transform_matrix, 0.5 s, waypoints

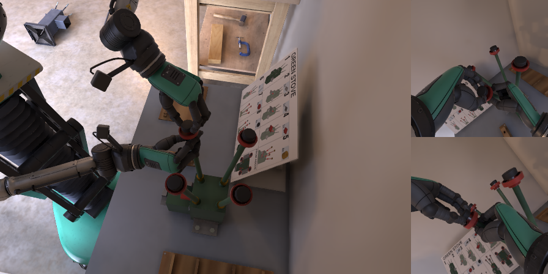R 454 223 343, 29 96 -2, 95 -28 17, 0, tips 16 46 122, 25 53 126, 5 42 118, -10 43 56, -22 42 51. L 439 211 401, 18 -6 -98, -96 -21 -16, 20, tips 15 -29 124, 24 -65 125, 5 -63 124, -10 -40 60, -21 -39 55. Base. Camera 633 -28 883, -26 42 -87, 84 55 2
right matrix: -0.160 0.945 0.285 0.454 0.066 -0.278 0.958 0.223 0.985 0.172 -0.018 0.343; gripper: 0.000; thumb: 0.016 0.046 0.122; index: 0.025 0.053 0.126; middle: 0.005 0.042 0.118; ring: -0.010 0.043 0.056; little: -0.022 0.042 0.051
left matrix: 0.194 -0.965 0.179 0.439 -0.976 -0.208 -0.065 0.211 0.099 -0.162 -0.982 0.401; gripper: 0.020; thumb: 0.015 -0.029 0.124; index: 0.024 -0.065 0.125; middle: 0.005 -0.063 0.124; ring: -0.010 -0.040 0.060; little: -0.021 -0.039 0.055
base: 0.000 0.000 0.000

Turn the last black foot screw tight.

right matrix: -0.166 0.942 0.291 0.453 0.067 -0.283 0.957 0.213 0.984 0.179 -0.016 0.343; thumb: 0.021 0.079 0.100; index: 0.016 0.027 0.114; middle: 0.005 0.036 0.114; ring: -0.010 0.044 0.055; little: -0.021 0.042 0.051
left matrix: -0.418 -0.889 0.188 0.441 -0.908 0.415 -0.057 0.210 -0.027 -0.195 -0.980 0.402; gripper: 0.005; thumb: 0.018 -0.059 0.112; index: 0.021 -0.048 0.120; middle: 0.005 -0.049 0.119; ring: -0.010 -0.042 0.056; little: -0.021 -0.041 0.052
